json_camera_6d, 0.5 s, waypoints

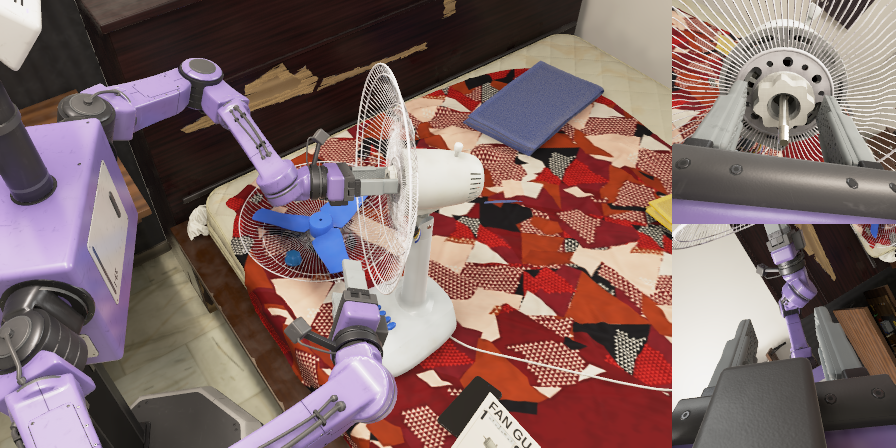R 16 92 1000, -9 -57 82, -24 81 54, 56. L 100 -87 1290, 99 -4 16, 16 38 -91, 66. Base. Camera 1361, -6 -68 -73
{"right": {"position": [0.016, 0.092, 1.000], "rotation": [0.967, 0.149, 0.204, -0.238, 0.809, 0.537], "gripper": 0.056}, "left": {"position": [0.100, -0.087, 1.290], "rotation": [0.025, -0.926, -0.377, 0.165, 0.376, -0.912], "gripper": 0.066}, "base": [0.000, 0.000, 0.000]}

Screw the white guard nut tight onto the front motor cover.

{"right": {"position": [0.016, 0.092, 1.000], "rotation": [0.967, 0.149, 0.204, -0.238, 0.809, 0.537], "gripper": 0.056}, "left": {"position": [0.099, -0.086, 1.290], "rotation": [-0.144, -0.649, 0.747, 0.084, -0.760, -0.644], "gripper": 0.066}, "base": [0.000, 0.000, 0.000]}
